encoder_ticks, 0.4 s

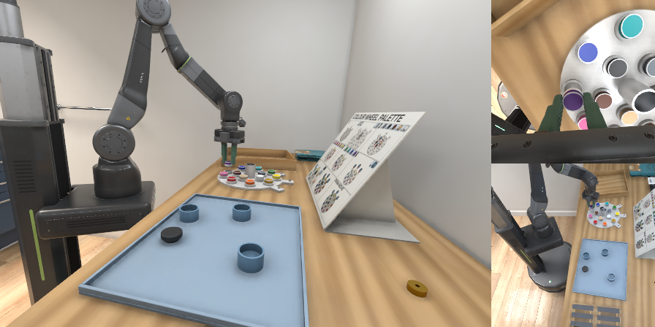R joints -8 25 104 0 51 -36, 451 -10 60, 0 0 -100, 70 -72 1, 29. Torso joints 355. Camera 228 -847 249, 32 92 -22, 95 -32 5
1954,2328,3231,2044,2630,1640,29,355

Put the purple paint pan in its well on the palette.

1954,2358,3246,2046,2584,1639,0,355
